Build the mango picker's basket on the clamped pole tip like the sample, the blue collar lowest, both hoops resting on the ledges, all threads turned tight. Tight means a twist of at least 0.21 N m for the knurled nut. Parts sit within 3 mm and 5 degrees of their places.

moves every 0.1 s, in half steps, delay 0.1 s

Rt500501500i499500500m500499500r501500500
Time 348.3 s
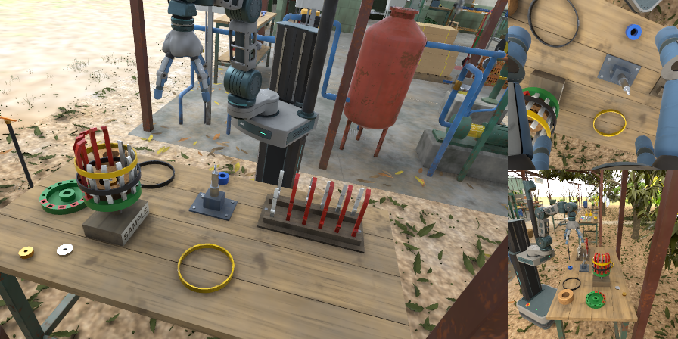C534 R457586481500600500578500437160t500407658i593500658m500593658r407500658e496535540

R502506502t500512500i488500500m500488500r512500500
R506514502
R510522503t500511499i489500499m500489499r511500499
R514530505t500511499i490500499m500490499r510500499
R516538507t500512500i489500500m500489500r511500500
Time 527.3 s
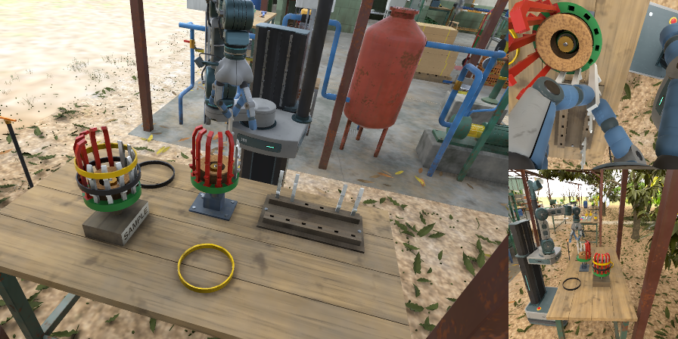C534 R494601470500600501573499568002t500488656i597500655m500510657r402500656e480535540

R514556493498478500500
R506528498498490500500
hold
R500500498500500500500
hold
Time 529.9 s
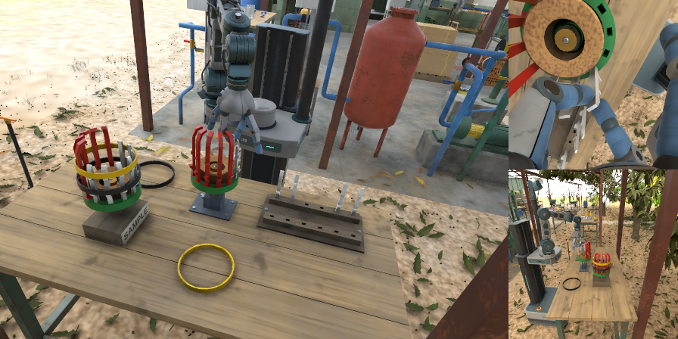C534 R497618468500600500562500579004t500488656i597500655m500511657r402500656e481535536

R500498500500496500500t500492500i505500498m500509500r495500498
R500496500t500488501i513500493m500513500r485500491
R500478500500498500500t500493501i519500489m500510500r485500491
R500454500r486500491
R506430500500500500500i511500492r487500490
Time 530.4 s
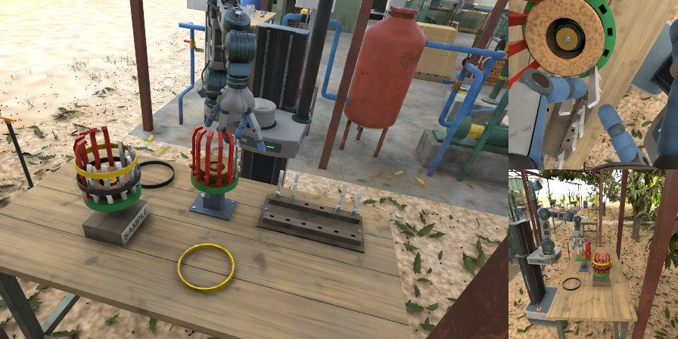C534 R497615468500600500560500580028t500476657i608500650m500523657r391500650e481535536

R514420497500502500500i509500493r490500492
R532440494t500499500i508500494r493500494
R551470489
R575504484
R593528479500496500500
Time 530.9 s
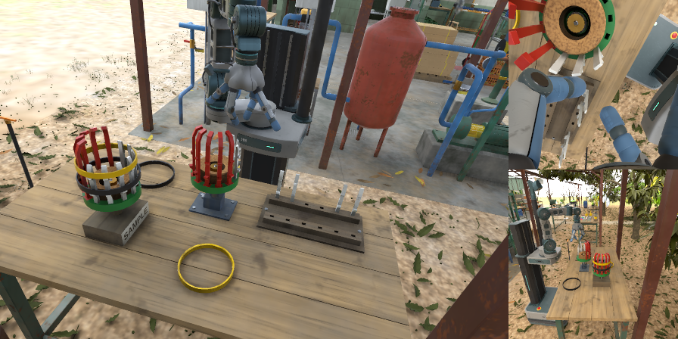C534 R503600467500600500560500580030t500475657i623500639m500525657r377500639e481535536

R605542478500492500500
R609548478500486500500
R609550480500484500500
R609548480500482498500
R609548482500480498500
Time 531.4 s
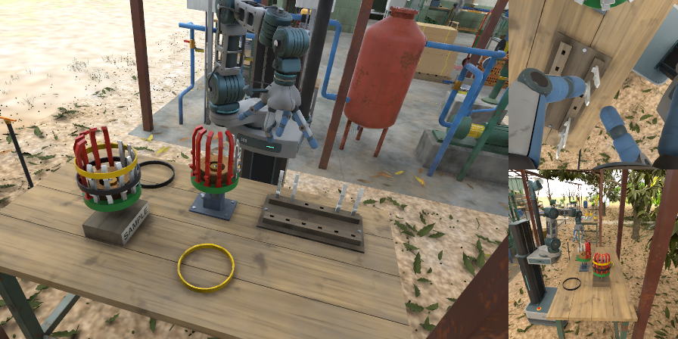C534 R530610461499600500553500585030t500475657i624500638m500525657r376500639e491535520

R609550482500480498500
R609552484500482498500
R609552484498484498500
R609552486498484498500
R607552486498484498500
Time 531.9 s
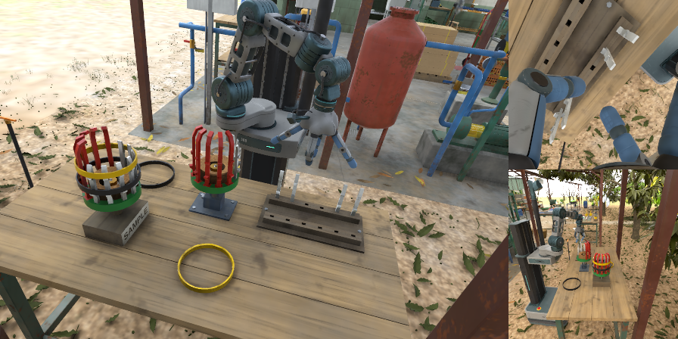C534 R560624457499600501538500592030t500475657i624500638m500525657r376500639e510539504

R601550488500484498500
R593546489500486498500
R574536490498490498500e553548475
R552524493498492498500e533542486
R522510497
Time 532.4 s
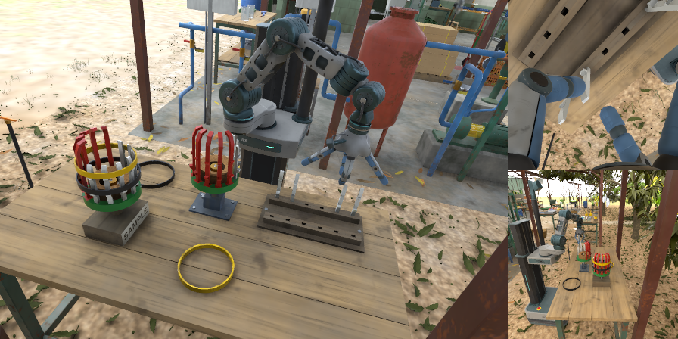C534 R586637454499600500526500597030t500475657i624500638m500525657r376500638e530548494

R508502498
hold
R496500500500500500500
R498502500t500505500m500496500
R498516500
